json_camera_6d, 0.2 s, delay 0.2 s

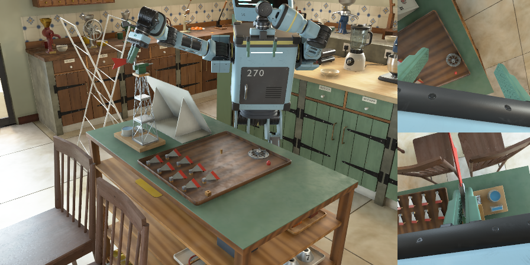R -305 -322 1710, -39 92 5, -64 -31 71, 7. L 297 -373 1834, 1 92 40, 100 0 -2, 110. Base. Camera 1692, -1 -92 -40
{"right": {"position": [-0.305, -0.322, 1.710], "rotation": [-0.663, -0.246, -0.707, -0.636, -0.312, 0.706], "gripper": 0.007}, "left": {"position": [0.297, -0.373, 1.834], "rotation": [0.020, -0.396, 0.918, 1.000, 0.003, -0.020], "gripper": 0.110}, "base": [0.000, 0.000, 0.000]}

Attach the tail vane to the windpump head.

{"right": {"position": [-0.304, -0.315, 1.712], "rotation": [-0.663, -0.246, -0.707, -0.637, -0.311, 0.705], "gripper": 0.000}, "left": {"position": [0.297, -0.373, 1.834], "rotation": [0.020, -0.396, 0.918, 1.000, 0.003, -0.021], "gripper": 0.110}, "base": [0.000, 0.000, 0.000]}
